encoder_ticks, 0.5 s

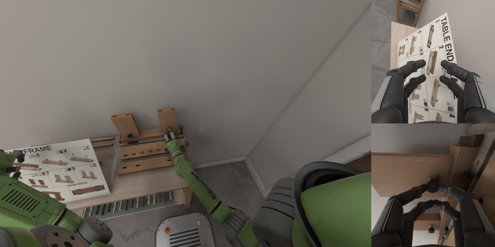R joints -31 -24 33 81 90 19 78, 583 19 939, 97 25 -2, -1 -5 -100, 18, tips 18 -18 146, 18 17 146, -18 5 142, -18 -5 142. L joints 50 -29 85 89 136 125 -93, 376 551 1131, 45 54 -71, 88 -13 46, 29, tips 18 23 147, 18 -23 147, -18 -23 147, -18 22 146. Torso joints 706. Base. Camera 108 -13 1550, 65 -11 -75, -17 -98 0
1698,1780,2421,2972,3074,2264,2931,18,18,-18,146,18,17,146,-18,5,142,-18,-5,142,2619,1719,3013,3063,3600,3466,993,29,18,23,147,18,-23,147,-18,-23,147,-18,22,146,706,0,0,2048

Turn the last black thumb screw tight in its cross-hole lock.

1696,1707,2564,2894,3167,2277,2739,24,18,-21,146,18,20,146,-18,8,142,-18,-7,142,2619,1719,3013,3063,3600,3466,992,30,18,23,147,18,-23,147,-18,-22,147,-18,22,146,706,0,0,2048
